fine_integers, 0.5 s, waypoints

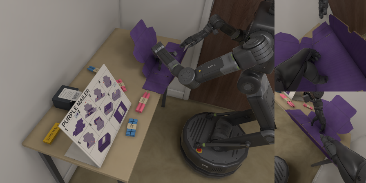R 341 -145 879, -8 8 -99, 91 41 -4, 30, tips 56 104 75, 27 144 97, 5 153 102, -18 144 99, -40 123 85. L 523 30 797, 1 1 -100, -27 96 0, 70, tips 16 -5 124, 21 -93 125, 4 -87 124, -12 -91 121, -28 -93 108. Base. Camera 92 1179 1769, 33 -62 -71, -88 -48 1
34135,-14503,87854,-16457,-25458,-294,2959,5585,10361,7456,2657,14355,9666,460,15285,10205,-1751,14424,9851,-3998,12280,8483,52349,2996,79656,-4301,30990,65,6993,1558,-476,12433,2071,-9255,12504,446,-8683,12430,-1243,-9144,12148,-2757,-9291,10777,0,0,0

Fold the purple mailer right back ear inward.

41417,-22247,89756,-16833,-21228,-3668,2974,5592,10356,7458,2632,14265,9716,468,15331,10147,-1759,14456,9805,-3983,12274,8435,51964,3457,77752,-4291,31091,295,7139,1535,-368,12445,2064,-9036,12582,431,-8996,12546,-1238,-9176,12114,-2763,-9317,10837,4,1,-1
